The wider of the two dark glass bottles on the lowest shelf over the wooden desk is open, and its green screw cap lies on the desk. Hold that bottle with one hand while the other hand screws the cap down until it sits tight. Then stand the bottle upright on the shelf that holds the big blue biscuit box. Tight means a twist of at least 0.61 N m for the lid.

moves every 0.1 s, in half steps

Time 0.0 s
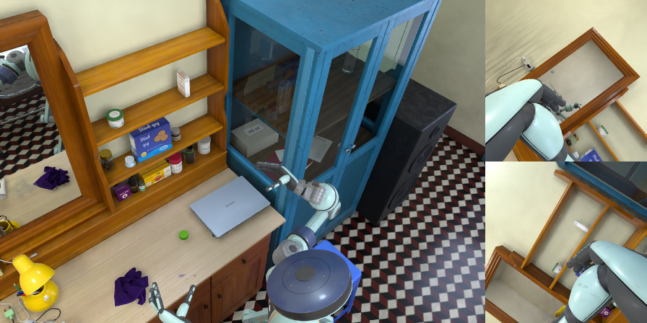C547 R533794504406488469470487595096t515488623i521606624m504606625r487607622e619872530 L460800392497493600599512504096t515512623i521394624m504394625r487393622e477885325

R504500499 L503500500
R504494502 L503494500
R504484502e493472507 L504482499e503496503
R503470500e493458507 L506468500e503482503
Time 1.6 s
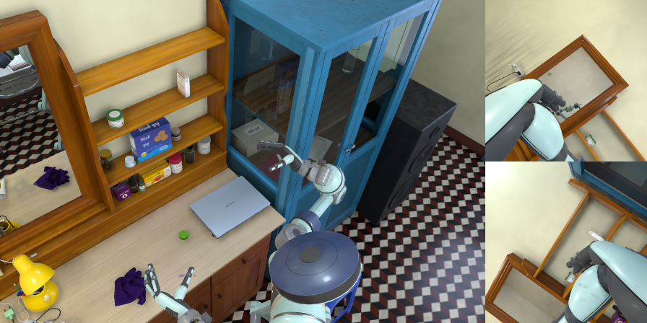C547 R533765504406488469470487595096t515488623i521606624m504606625r487607622e619844530 L460772392497493600599512504096t515512623i521394624m504394625r487393622e477857325

hold
hold
hold
hold
hold
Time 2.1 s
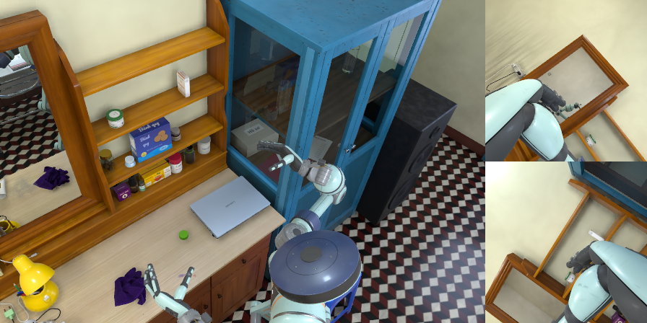C547 R533766504406488469470487595096t515488623i521606624m504606625r487607622e619844530 L460772392497493600599512504096t515512623i521394624m504394625r487393622e477857325

Rr500498500
Ri501500500m501500500r500475500
Ri502500500m502500500r501445484
Ri502500500r502441459
Rr503462446
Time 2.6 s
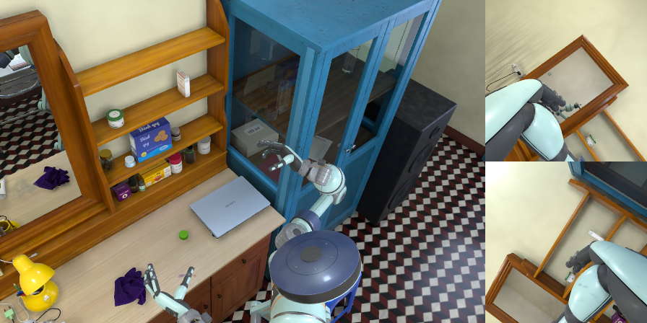C547 R533766504406488469470487595096t515488623i523605624m506606625r488553605e619844530 L460772392497493600599512504096t515512623i521394624m504394625r487393622e477857325

Rr501489464
Rr501498484
Rr500500495
hold
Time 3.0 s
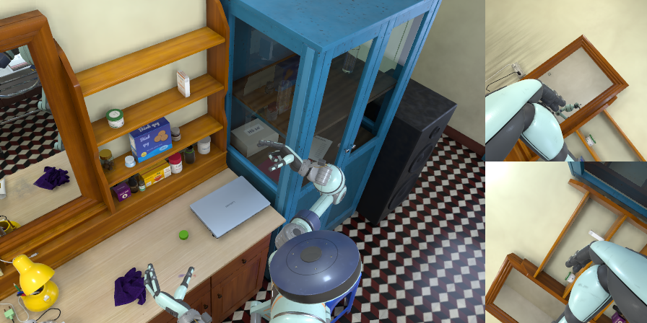C547 R533766504406488469470487595096t515488623i523606624m506606625r490540568e619844530 L460772392497493600599512504096t515512623i521394624m504394625r487393622e477857325

Lr500503501
Li501500500m501500500r500525500
Li502500500m502500500r501555484
Li502500500r502559458
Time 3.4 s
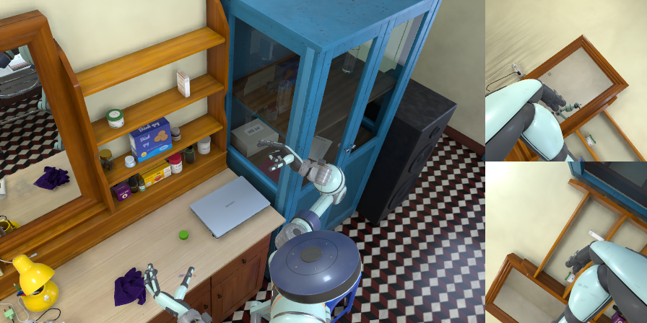C547 R533766504406488469470487595096t515488623i523606624m506606625r490541566e619844530 L460772392497493600599512504096t515512623i522395624m505394625r488422620e477857325

Lr502538446
Lr501511464
Lr501501484
Lr501500495
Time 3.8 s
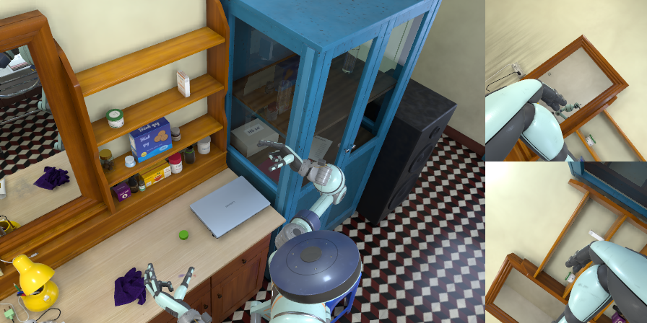C547 R533766504406488469470487595096t515488623i523606624m506606625r490541566e619844530 L460772392497493600599512504096t515512623i523394624m506394625r490459569e477857325

R505498503t500502501i501495501m500498500
R507496517499506496500t500505501i501491501m500494500
R509494540496512490500t500508501i500493501m500491500
R509494567496520480500t500507501i500495500m500490500
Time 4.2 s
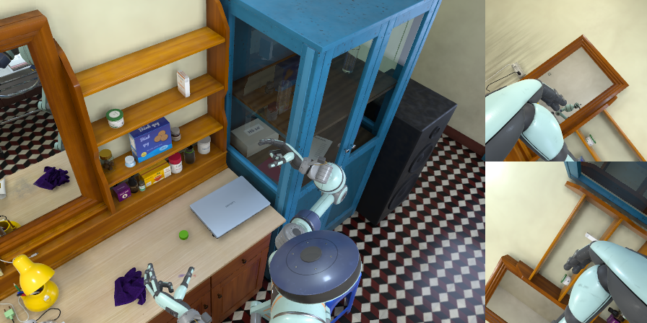C547 R533765508404491473474489596091t515493624i524597625m506601625r490541566e620842529 L460772392497493600599512504096t515512623i523394624m506394625r490459566e477857325

R502494587499526474500t500506500i500495500m500495500
R484496594505530472500t500505500m500495500
R463498591513530472500t500502500i500501500m501500500
R445502583517528474500t500516501i499492501m500491500r500500499
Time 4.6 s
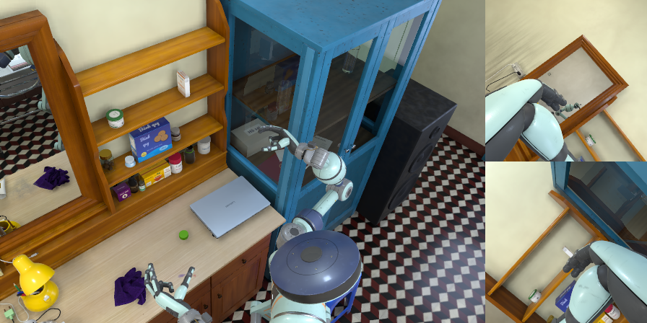C547 R529765528401511493492489599079t515499624i524593625m506594625r490541566e623833527 L460772392497493600599512504096t515512623i523394624m506394625r490459566e477857325

R436508578520528474500t500502500i500499500m500498500r500499500
R433510572523528474500t500513500i500494500m500494499r500500499
R431510569523526474500t500494499i500503499m500503500r500500501
R429512568521526476500
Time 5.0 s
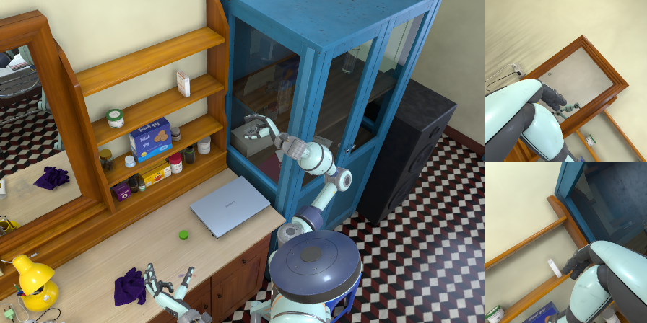C547 R514768545406530516508473596065t515509625i524589626m506589625r490540565e618819529 L460772392497493600599512504096t515512623i523394624m506394625r490459566e477857325

R427516565523528477500
R425518566522530480500
R427518565522532483500
R428522564523536490500e399434522
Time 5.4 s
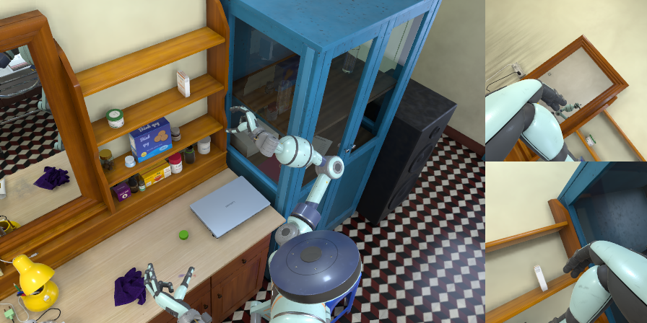C547 R497773561418540541522455587075t515502624i523592625m506592625r490540566e606806532 L460772392497493600599512504096t515512623i523394624m506394625r490459566e477857325

R430526559523538496500e385452530
R442526546517536507500e379476535
R454528538510534518500e380492534
R461532529500530524500 L506498500
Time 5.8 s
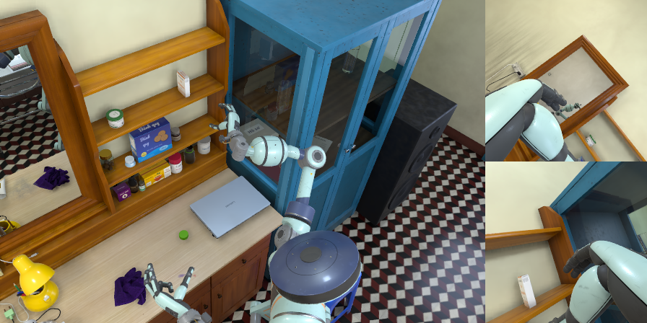C547 R484779572432532566545447572075t515502624i523592625m506592625r490540566e587801538 L460772392497493600599512504096t515512623i523394624m506394625r490459566e477857325

R466532516485524532500
R467530508471518536500
R466528504462512536500
R467524502458504534500
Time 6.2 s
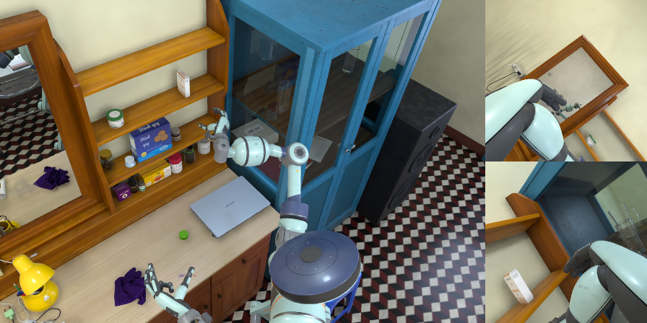C547 R475786575435529570566475571075t515502624i523592625m506592625r490540566e570800541 L460772392497493600599512504096t515512623i523394624m506394625r490459566e477857325

R476520503460496533500
R485516508458490531500
R495514510458484531500
R502514511459480529500
